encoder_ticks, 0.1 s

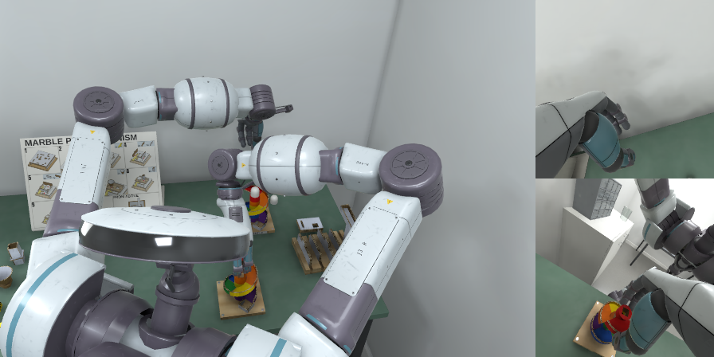R joints 154 18 -107 115 -40 92 54, 478 25 158, 3 4 -100, -85 -52 -5, 55, tips 22 19 153, 34 95 155, 9 94 155. L joints 151 30 -113 83 76 -88 98, 913 195 211, 0 -1 -100, -67 -74 1, 39, tips 21 -28 153, 33 -88 155, 9 -88 155. Torso joints 274. Base. Camera -194 -294 979, 75 28 -60, 38 -92 5
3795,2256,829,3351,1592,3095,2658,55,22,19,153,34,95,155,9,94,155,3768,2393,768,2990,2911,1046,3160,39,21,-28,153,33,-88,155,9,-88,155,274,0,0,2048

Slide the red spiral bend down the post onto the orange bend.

3782,2257,823,3355,1579,3082,2657,40,23,31,152,33,89,154,9,88,154,3768,2393,768,2990,2911,1046,3160,40,22,-28,153,33,-88,155,9,-88,155,274,0,0,2048
